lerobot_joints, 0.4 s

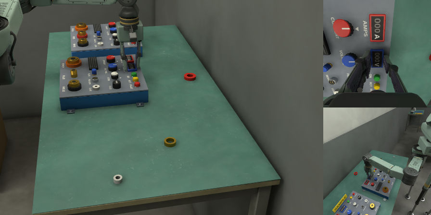R joints -72 101 87 105 79 90 75, 693 154 70, 1 0 -100, 95 -31 1, 31. Torso joints 618. Base. Camera 148 -992 664, 43 74 -52, 87 -50 1
{"j1.pos": -71.5, "j2.pos": 100.8, "j3.pos": 86.7, "j4.pos": 104.6, "j5.pos": 78.9, "j6.pos": 89.9, "j7.pos": 74.7, "grip.pos": 26, "t1.pos": 618.1, "forward.pos": 0.0, "left.pos": 0.0, "turn_left.pos": 0.0}

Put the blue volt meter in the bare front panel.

{"j1.pos": -71.0, "j2.pos": 101.1, "j3.pos": 86.8, "j4.pos": 104.1, "j5.pos": 78.6, "j6.pos": 90.3, "j7.pos": 74.8, "grip.pos": 34, "t1.pos": 618.6, "forward.pos": -0.2, "left.pos": 0.0, "turn_left.pos": 0.0}
